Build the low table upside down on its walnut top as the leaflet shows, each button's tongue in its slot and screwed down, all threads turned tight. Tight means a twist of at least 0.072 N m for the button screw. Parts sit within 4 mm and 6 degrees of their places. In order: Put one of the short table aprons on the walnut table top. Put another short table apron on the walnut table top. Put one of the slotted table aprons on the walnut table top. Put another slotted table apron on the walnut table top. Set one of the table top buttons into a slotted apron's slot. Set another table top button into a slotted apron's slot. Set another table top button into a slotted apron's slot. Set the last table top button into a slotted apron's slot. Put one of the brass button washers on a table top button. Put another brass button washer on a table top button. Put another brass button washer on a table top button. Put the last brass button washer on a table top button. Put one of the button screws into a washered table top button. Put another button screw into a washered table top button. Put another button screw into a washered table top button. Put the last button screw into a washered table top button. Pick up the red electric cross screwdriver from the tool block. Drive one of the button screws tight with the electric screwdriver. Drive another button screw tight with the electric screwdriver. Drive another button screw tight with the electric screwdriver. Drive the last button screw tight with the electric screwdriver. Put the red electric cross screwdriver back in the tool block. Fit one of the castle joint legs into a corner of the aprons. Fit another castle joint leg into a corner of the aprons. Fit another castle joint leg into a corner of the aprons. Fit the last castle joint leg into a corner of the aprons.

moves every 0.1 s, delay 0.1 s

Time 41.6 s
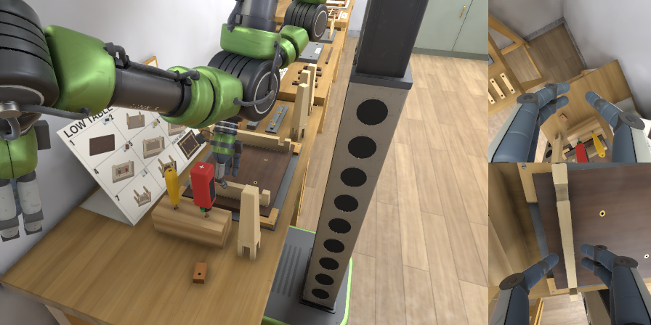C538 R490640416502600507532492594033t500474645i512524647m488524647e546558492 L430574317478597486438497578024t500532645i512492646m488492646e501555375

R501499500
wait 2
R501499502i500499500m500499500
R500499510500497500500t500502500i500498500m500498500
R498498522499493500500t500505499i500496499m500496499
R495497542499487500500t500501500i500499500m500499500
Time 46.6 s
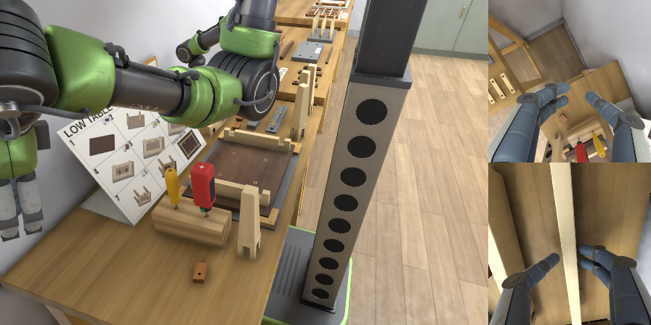C538 R462655545493600503406493532027t500478646i512522646m488522646e512547519 L430574317478597486438497578024t500532645i512492646m488492646e501555375

Rt500505500i500496500m500495500
Rt500505500i500496500m500495500
Rt500505500i500496500m500495500
Rt500501500i500496500m500495500
Ri500499500m500501500
Rt500508497i500496499m500495498
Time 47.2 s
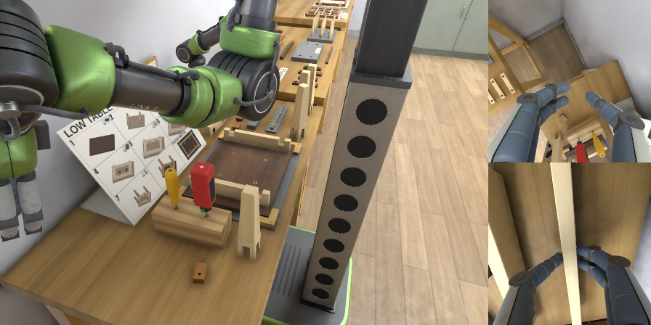C538 R462655545493600503406493532016t500483646i512516647m488515647e512547519 L430574317478597486438497578024t500532645i512492646m488492646e501555375

Rt500516493i500491496m500489495
R501499500t500521490i500486494m500485494
R501497501t500519491m500485494
R501494500t500518492
R502489500
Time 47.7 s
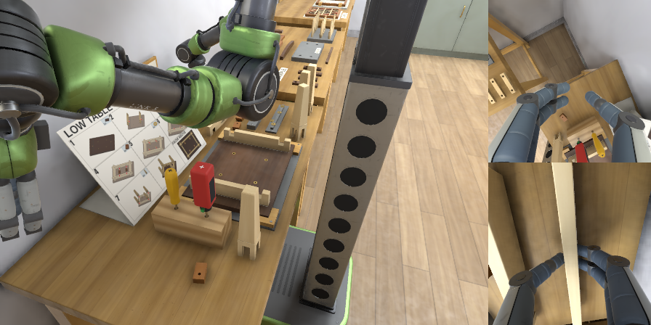C538 R462655545493600503406493532013t500486645i512515646m488515646e512547519 L430574317478597486438497578024t500532645i512492646m488492646e501555375

R504483498i500486494
R511474494501500502500
R519466488502500504500
R530461480503499508500
R538459473504499511500
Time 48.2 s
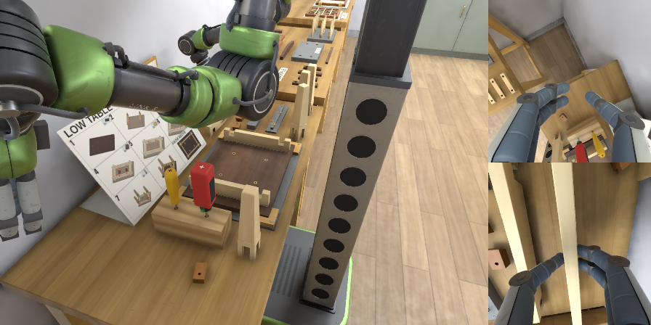C538 R465645543490599504406490532013t500486645i512515646m488515646e523553513 L430574317478597486438497578024t500532645i512492646m488492646e501555375

R545458467505499514500
R549458462505500514500
R549462455504500512500
R545472446501501508500
R538485437497502503500
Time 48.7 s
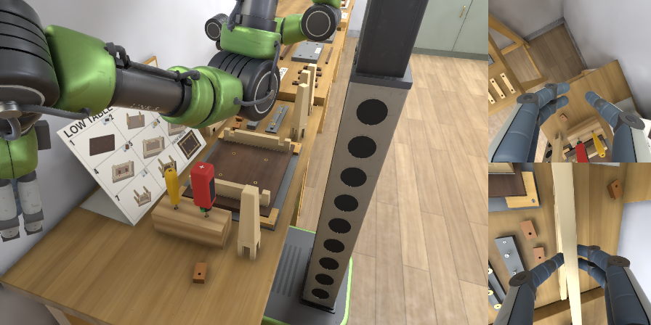C538 R483629527473596511409471530013t500486645i512515646m488515646e558558496 L431574317478597486438497578024t500532645i512492646m488492646e501555375

R532497430494502499500
R530505426493502495500
R532509425493501491500
R535510425494501489500
R538511426496499487500
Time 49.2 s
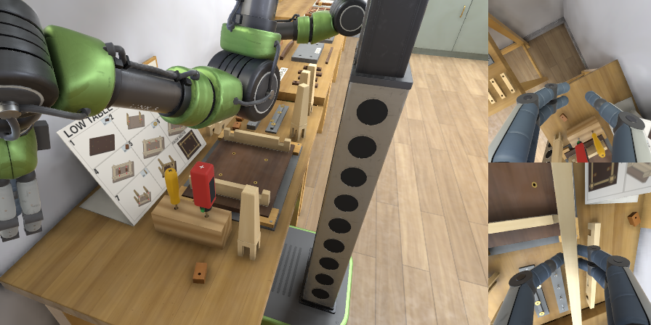C538 R497628497477597505409477534013t500486645i512515646m488515646e578554497 L430574317478597486438497578024t500532645i512492646m488492646e500555375

R538511426497498488500
R536510425498498490500
R534509424499498492500
R532506422
R531504425
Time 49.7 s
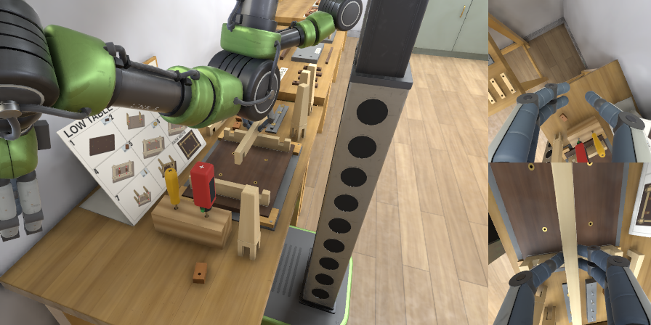C538 R512632465491600504406491533012t500486645i512515646m488515646e575555511 L430574317478597486438497578024t500532645i512492646m488492646e500555375

R528504433
R524506446t500517493m500484494
R517508464
R509508480
R504506492
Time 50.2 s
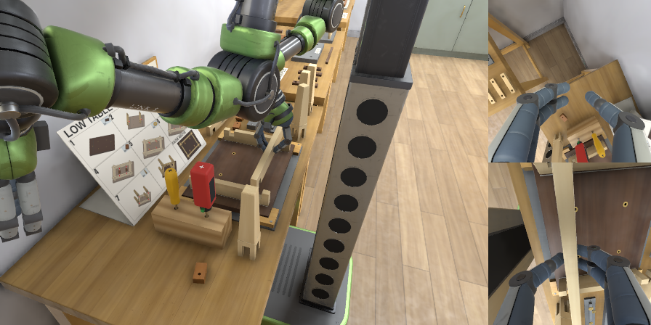C538 R522635442493600503406492532013t500486645i512515646m488515646e562557512 L430575317478597486438497578024t500532645i512492646m488492646e500555375

hold
hold
hold
hold
hold
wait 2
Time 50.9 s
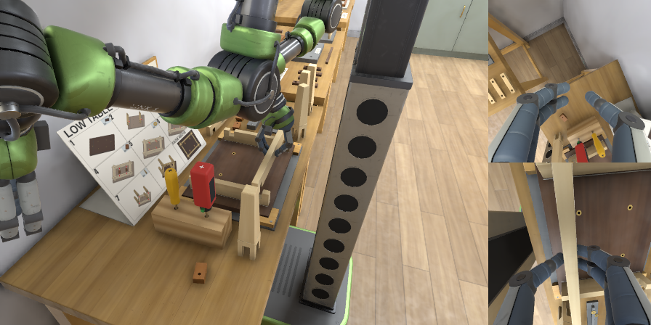C538 R522636441493600502406493532013t500486645i512515646m488515646e561557511 L430575317478597486438497578024t500532645i512492646m488492646e501555375

hold
R502501502
R503503503500499501500
R503505503
R503505502
R502507501
R501509501
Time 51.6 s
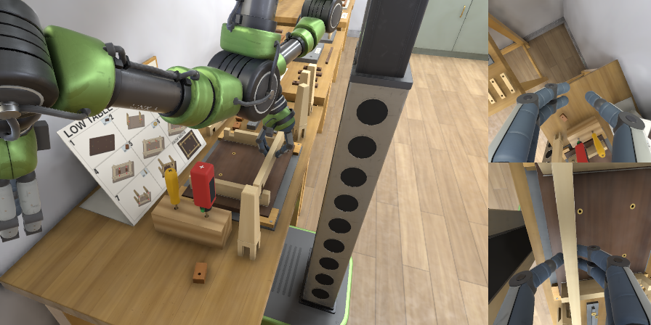C538 R523638441492600503405492532013t500486645i512515646m488515646e561557511 L430575317478597486438497578024t500532645i512492646m488492646e501555375

R501511501
R501511501
R501509501
R501506501
hold
